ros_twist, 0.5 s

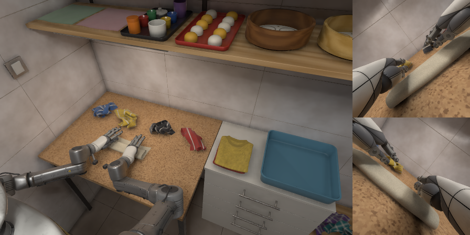R 646 142 796, 44 6 -90, 89 13 44, 38, tips 31 105 101, 29 152 108, 5 166 110, -19 156 106. L 646 295 798, 44 -6 -90, -88 14 -45, 38, tips 30 -105 101, 29 -152 108, 5 -166 110, -19 -157 105. Base. Camera 83 -433 1806, 64 33 -69, 41 -91 -5

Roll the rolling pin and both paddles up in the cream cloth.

right_twist: {linear: {x: -0.002, y: -0.001, z: -0.016}, angular: {x: 0.00, y: 0.00, z: 0.00}}
right_gripper: {position: 0.038}
right_thumb: {thumb_x: 0.000, thumb_y: 0.000, thumb_z: 0.000}
right_index: {index_x: 0.000, index_y: 0.000, index_z: 0.000}
right_middle: {middle_x: 0.000, middle_y: 0.000, middle_z: 0.000}
right_ring: {ring_x: 0.000, ring_y: 0.000, ring_z: 0.000}
left_twist: {linear: {x: -0.001, y: 0.000, z: -0.017}, angular: {x: 0.00, y: 0.00, z: 0.00}}
left_gripper: {position: 0.039}
left_thumb: {thumb_x: 0.000, thumb_y: 0.000, thumb_z: 0.000}
left_index: {index_x: 0.000, index_y: 0.000, index_z: 0.000}
left_middle: {middle_x: 0.000, middle_y: 0.000, middle_z: 0.000}
left_ring: {ring_x: 0.000, ring_y: 0.000, ring_z: 0.000}
cmd_vel: {linear: {x: 0.000, y: 0.000}, angular: {z: 0.000}}
